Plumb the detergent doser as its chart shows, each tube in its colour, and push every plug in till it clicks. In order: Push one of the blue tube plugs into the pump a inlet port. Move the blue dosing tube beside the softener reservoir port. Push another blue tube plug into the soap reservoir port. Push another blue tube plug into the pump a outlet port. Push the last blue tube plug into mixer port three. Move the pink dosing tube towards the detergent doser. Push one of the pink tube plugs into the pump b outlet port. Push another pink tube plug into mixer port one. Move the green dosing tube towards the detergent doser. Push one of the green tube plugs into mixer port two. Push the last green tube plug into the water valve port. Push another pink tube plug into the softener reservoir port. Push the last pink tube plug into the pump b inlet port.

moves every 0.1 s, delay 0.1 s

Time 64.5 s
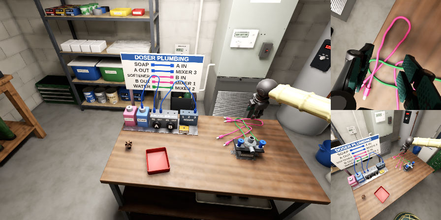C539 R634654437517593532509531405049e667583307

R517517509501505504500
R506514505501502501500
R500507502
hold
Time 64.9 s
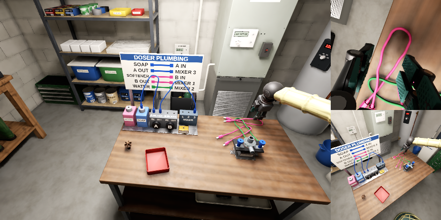C539 R641662440513594532499533406049e665584308

R496498499
hold
hold
hold
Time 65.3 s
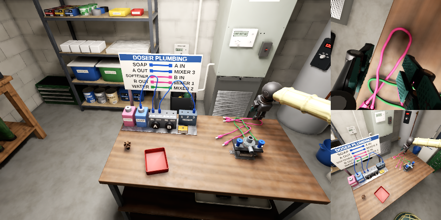C539 R639662440513594533500533406049e663584308

R497499499
R497499499
hold
hold
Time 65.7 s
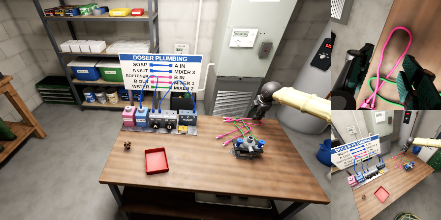C539 R639661440513594533500533406049e664584308

hold
hold
R501505502498500502495e498507502
R502509505496499504483e495508508
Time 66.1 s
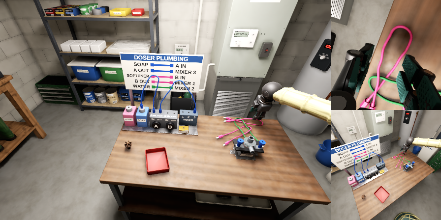C539 R640661440513594533500533406049e666584308

R504516509493499508500
R504519513491498510493
R504521512492498509500
R501518510494499508500
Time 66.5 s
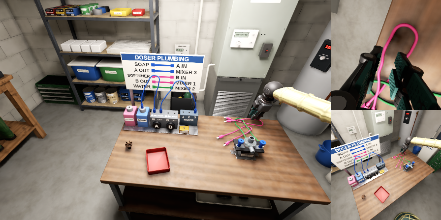C539 R642670445499598521499521402024e660589317

R500514506496499505500
R498512503
R497509501
R497505500
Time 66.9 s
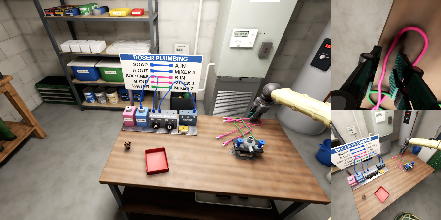C539 R641676447494598517499517401025e655591321

R497501500
hold
R497499499
R498499498500500500475
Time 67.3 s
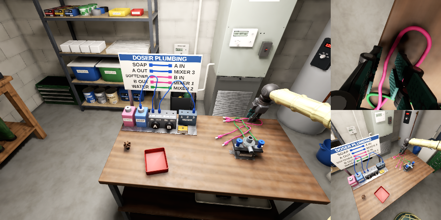C539 R640677447495598517499517402024e654591321

hold
R499500499
hold
hold
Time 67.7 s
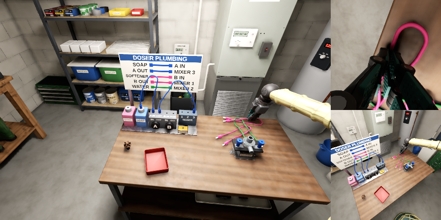C539 R640676447495598517499517402005e655591320

R500498500
R499494500500500499500
R498486500501500497500
R496477500502500494500
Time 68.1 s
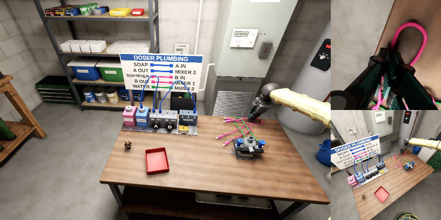C539 R641674447496598517499517402005e656591321

R493467500502500492500
R490460501503500490500
R489456501503500488500e502489498
R489455499503499488500
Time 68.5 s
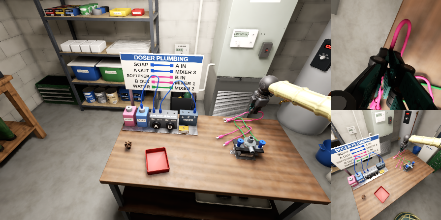C539 R638657448511597522502522403005e658584319

R490454497502499489500
R492452496501498491500
R493452495501498492500
R493453494501498492500
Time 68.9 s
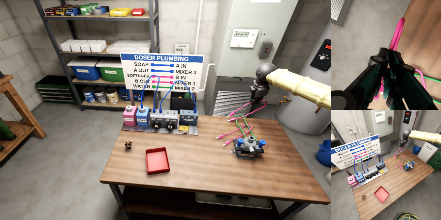C539 R635639447523594525508524403005e660580319

R493453494500498491500
R494453494500498491500e498490503
R493453494500498492500
R492454494501498492500
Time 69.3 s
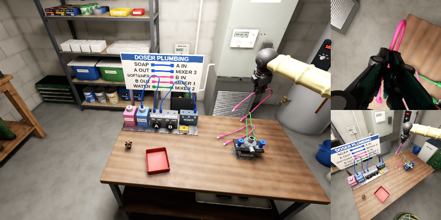C539 R633619444534590527514524404005e660574318

R492456495501498492500
R493463495500498494500
R496474497500499496500
R497484498500499497500
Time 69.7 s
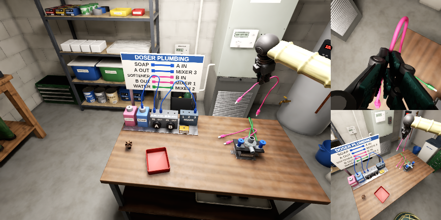C539 R630601442541586529519523405005e660569319

R498492499
hold
hold
hold
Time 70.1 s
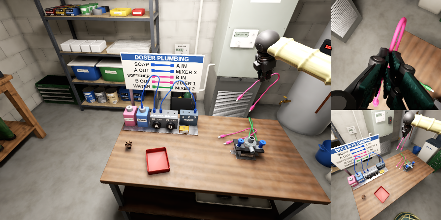C539 R630598442543585529520523405005e659568319

hold
hold
R500500499
hold
